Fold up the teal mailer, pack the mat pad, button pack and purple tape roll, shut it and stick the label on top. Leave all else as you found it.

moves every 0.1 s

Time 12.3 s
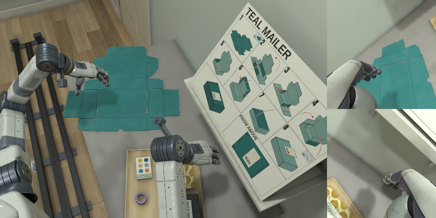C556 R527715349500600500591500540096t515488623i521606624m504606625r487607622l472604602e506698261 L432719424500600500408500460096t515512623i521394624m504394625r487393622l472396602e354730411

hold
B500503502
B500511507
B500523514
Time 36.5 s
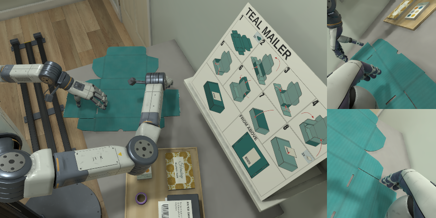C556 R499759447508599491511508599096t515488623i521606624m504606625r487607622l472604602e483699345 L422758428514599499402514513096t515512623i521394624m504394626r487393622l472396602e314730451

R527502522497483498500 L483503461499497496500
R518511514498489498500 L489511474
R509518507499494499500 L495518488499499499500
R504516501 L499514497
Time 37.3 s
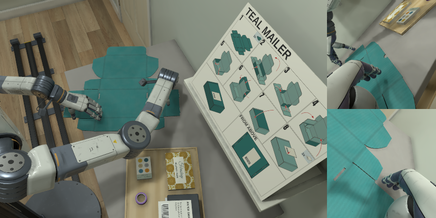C556 R506764452511599490498511599096t515488623i521606624m504606625r487607622l472604602e477698358 L418763419517598498402518511096t515512623i521394624m504394626r487393622l472396602e307734442

hold
hold
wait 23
R500503500 L501503501
R499506499 L501507501
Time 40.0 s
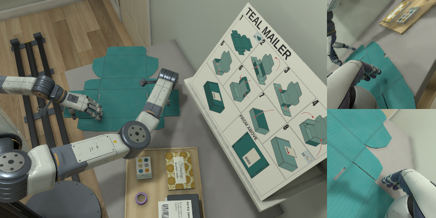C556 R506765452510599490498511599096t515488623i521606624m504606625r487607622l472604602e476698358 L418764419517598498402518511096t515512623i521394624m504394626r487393622l472396602e307734442

R498508499 L502508502
R498506498 L502506502
R497504498 L502503502
R497502497 L502501503
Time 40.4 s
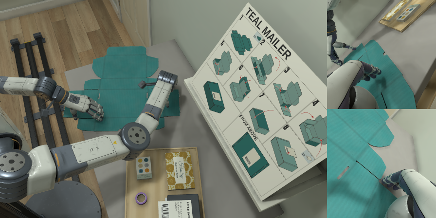C556 R505767451511599490498511599096t515488623i521606624m504606625r487607622l472604602e476700357 L419766420517598498402518511096t515512623i521394624m504394626r487393622l472396602e307734442

R499501496500501500500 L500500505
R500500494500503500500 L498500508
R501500492500506500500 L496500512
R501500490500507500500 L495500515
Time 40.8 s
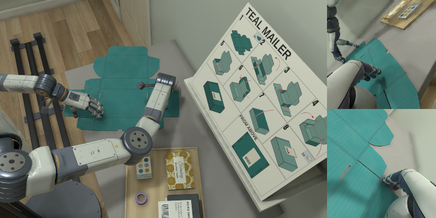C556 R505767449510599489503510599096t515488623i521606624m504606625r487607622l472604602e478700354 L418766423517598498402518511096t516512623i521394624m504394626r487393622l472396602e306732444

R501500487500509500500 L494500519
R499500485500510500500 L493500522
R498501483500511500500e509499481 L493501524t499500500
R498501483500512500500 L494501524
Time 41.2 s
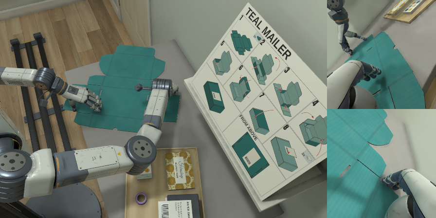C556 R504767442509599488518510598096t515488623i521607624m504606625r487607622l472604602e481701346 L415766432517598498402517511096t516512623i521394624m504394626r487393622l472396602e303727449

R498500483500512500500 L495501525
R497501483499512500500 L496501525
R496500483499512501500 L497501525
R495501483500511501500 L498501525t498500500
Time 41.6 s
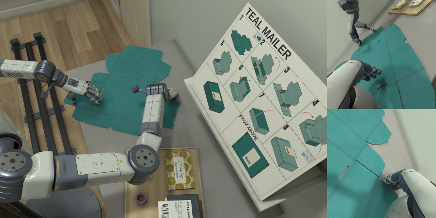C556 R503767435506599487534510593096t515488623i521607624m504606625r487607622l472604602e483701339 L414766442517598498402517511096t516513623i521394624m504394626r487393622l472396602e300721454

R494501483500512500500i500499500 L499500526
R493501484499512500500 L500500525t498499500
R492500484499512500500 L500501525
R491501483499511500500 L501501524
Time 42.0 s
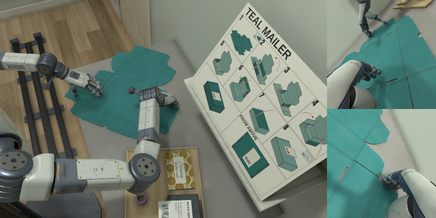C556 R500767429504599486549510586096t515488623i521606624m504606625r487607622l472604602e484703333 L414766452517598498402517510096t515512623i521394624m504394626r487393622l472396602e300716458

R491501482500512500500i500499501 L503501524
R491501482500512501500 L505501523
R491501482499511501500 L506501522
R491501484499510500500e501501490 L506501520
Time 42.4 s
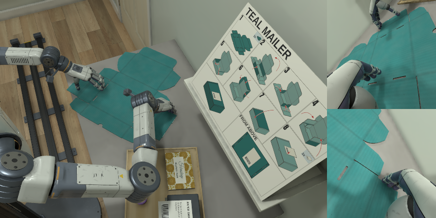C556 R496767421502599486563510577096t515488623i521606624m504607625r487607622l472604602e484705327 L415766462517599498402517511096t515513623i521394624m504394626r487393622l472396602e302714461

R493501488499508500500 L505501515
R495501492499506501500i500498500 L504500510
L503501505
Rm500499501 Lt500499500
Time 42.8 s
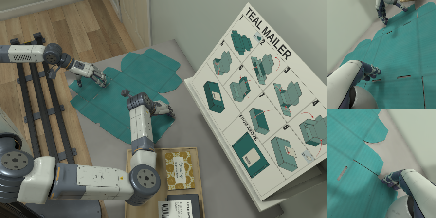C556 R494767418501599486568510573096t515488623i521605624m504607625r487607622l472604602e484705325 L417766465517598498402517511096t515513623i521394624m504394626r487393622l472396602e304714462

hold
Lt500498500
Ri499498501 Lt500497501
Ri499496501
R500502500500500500500i499494502 Lt500495501
Ri500494501
Ri500495501 Lt500494501
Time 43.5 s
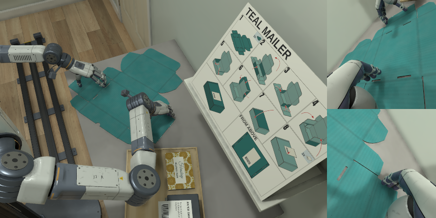C556 R494767418501599486568509573096t515488623i520601625m504606626r487607622l472604602e484706325 L417766465517599498402517511096t515511623i521394624m504394626r487393622l472396602e304714463

Ri500494502m501499500 Lt500496501
Ri500491503 L500501500
hold
Ri501493501
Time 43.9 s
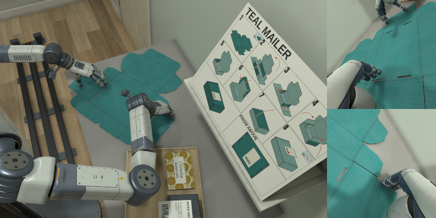C556 R494767419501599486568509573096t515488623i520597627m505605626r487607622l472604602e484706325 L416766465517599498402517511096t515510623i521394624m504394626r487393622l472396602e304714463

Ri501496500
Ri501498500m499501500
hold
Ri501498501
hold
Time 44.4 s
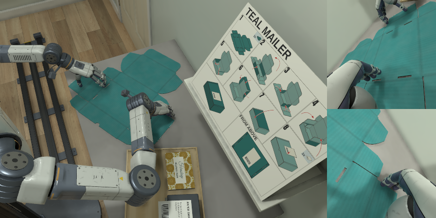C556 R494767418501599486568509572096t515488623i520598626m504606626r487607622l472604602e484706324 L416766465517599498402517511096t515510623i521394624m504394626r487393622l472396602e304714463

Ri501497501 Lt501498500
Ri501498500 L501501500
hold
Ri501499500
Ri501498501
Ri501497501
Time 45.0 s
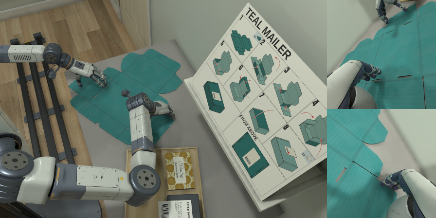C556 R494767418501599486568509572096t515488623i521598626m504606626r487607622l472604602e484706324 L417766465517599498402517511096t515510623i521394624m504394626r487393622l472396602e304714463

Ri501498500
Ri501499500
hold
Ri501497501
hold
Ri501498500
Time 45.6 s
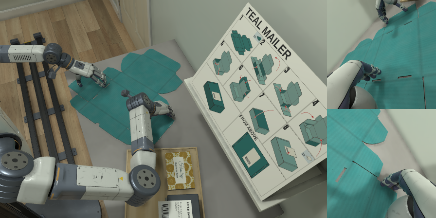C556 R494767418501599486568509572096t515488623i521598626m504606626r487607622l472604602e484706324 L417766465517599498402517511096t515510623i521394624m504394626r487393622l472396602e304714463

hold
Lt501498501
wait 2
Ri500497501
Ri500496501
Ri500495501
Lt502499500
hold
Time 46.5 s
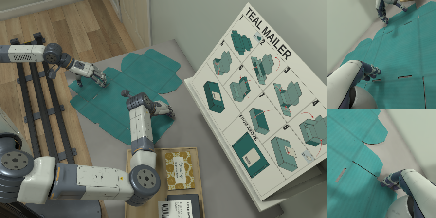C556 R494767418501599486568509572096t515488623i521597626m504606626r487607622l472604602e484706324 L417766465517599498402517511096t516510623i521394624m504394626r487393622l472396602e304714463

Ri501495501
hold
Ri501494501
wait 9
Ri500495501 Lt501498501
hold
hold
Lt501498500
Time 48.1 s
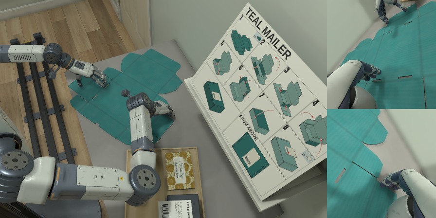C556 R494767418501599486568509572096t515488623i520595626m504606626r487607622l472604602e484706324 L417766465517599498402517511096t516510623i521394624m504394626r487393622l472396602e304714463

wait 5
Ri501496501
hold
L498498497
L495493491
L490491484t500501501
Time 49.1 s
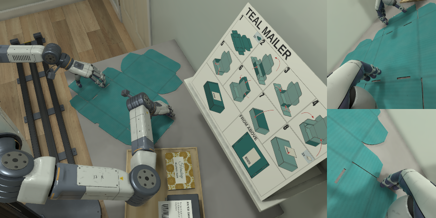C556 R494767419501599486568509572096t515488623i521595627m504606626r487607622l472604602e484706324 L416764464517598498402517511096t516508623i521394624m504394626r487393622l472396602e303713462

Ri501497501 L486494476t499503500
L486499476t499503500
L491504482
Ri501498500 L495507491
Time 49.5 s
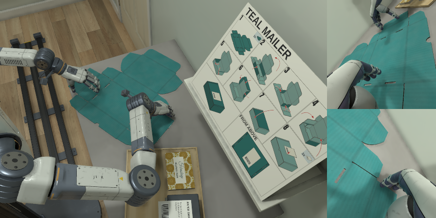C556 R494766418501599486568509572096t515488623i521595627m504606626r487607622l472604602e484706324 L411763455518598498402518511096t515512623i521394624m504394626r487393622l472396602e297712460

Ri501499500 L499509496
Ri501500500 L503508499
L507505501
Ri501501500 L508502504
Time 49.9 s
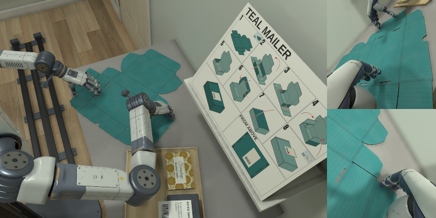C556 R494767418501599486568509572096t515488623i521596627m504606626r487607622l472604602e484706324 L411766454517598498402518511096t515512623i521394624m504394626r487393622l472396602e298713459

L506500507
Ri501502499 L504500509
L503500512t499500500
L504501514
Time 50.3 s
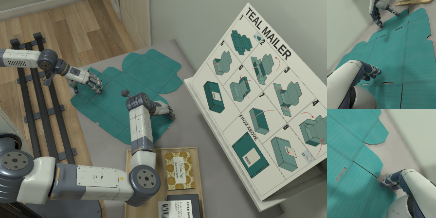C556 R494767418501599486568509572096t515488623i521597626m504606626r487607622l472604602e484706324 L413766457517598498402517511096t516512623i521394624m504394626r487393622l472396602e300714461

Ri500502500 L505501515
Ri500501500 L505501515
L506500515
Ri500499500 L506500515
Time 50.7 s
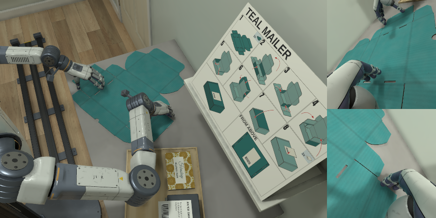C556 R494767418501599486568509573096t515488623i521598626m504606626r487607622l472604602e484706324 L415766463517598498402517511096t516513623i521394624m504394626r487393622l472396602e303713462

L506500516
L505501512t498499500
hold
hold
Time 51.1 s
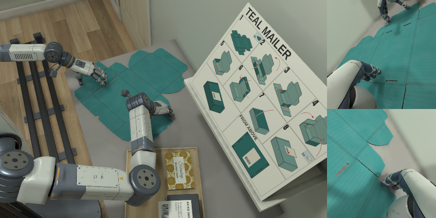C556 R494767418501599486568509573096t515488623i521597626m504606626r487607622l472604602e484706324 L417766468517598498402517511096t515512623i521394624m504394626r487393622l472396602e305713463

Ri500499500
hold
Ri500498501 Lt500499500
hold
Ri501497501
hold
Ri501498500
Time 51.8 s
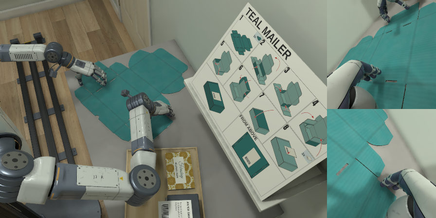C556 R494767418501599486568509573096t515488623i521596626m504606626r487607622l472604602e484706324 L417766468517598498402518511096t514512622i521394624m504394626r487393622l472396602e305713463

Lt501499500
hold
Ri500497501
Ri500496501 Lt501498500
hold
Ri500498500 Lt500497501
Lt500497501
Ri500499500
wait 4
Ri500498501
